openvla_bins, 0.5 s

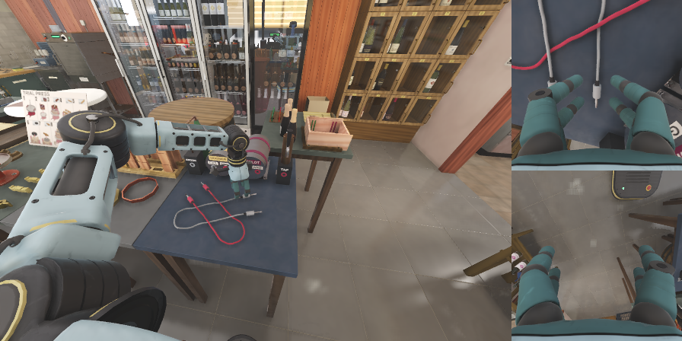R 491 127 155, 0 77 64, -89 -29 35, 112, tips 19 -66 131, 19 66 131, -19 66 131, -19 -66 131. L -61 74 653, 0 76 65, -30 -62 73, 37, tips 19 26 131, 19 -27 131, -19 -27 131, -19 27 131. Base. Head 27 40. Camera 530, 0 -76 -64

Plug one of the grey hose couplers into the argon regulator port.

128 128 128 128 128 128 255 128 128 128 128 128 128 128 128 128 128 128 128 128 146 143 127 129 130 44 128 121 128 128 135 128 128 135 128 128 121 128 128 128 128 128 128
